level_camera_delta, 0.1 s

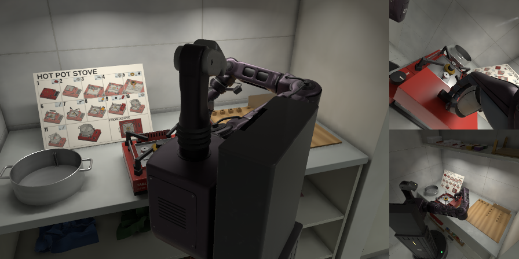R 31 497 1001, -4 100 -1, -95 -4 -30, 9, tips 12 28 105, 20 50 105, 5 50 106, -9 35 47, -18 35 43. Base. Camera 643, 0 47 88, 100 -1 0

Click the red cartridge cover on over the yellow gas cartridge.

R494502496499495500491t501515495i499494498m500493496r500501500l500500500 B500500500
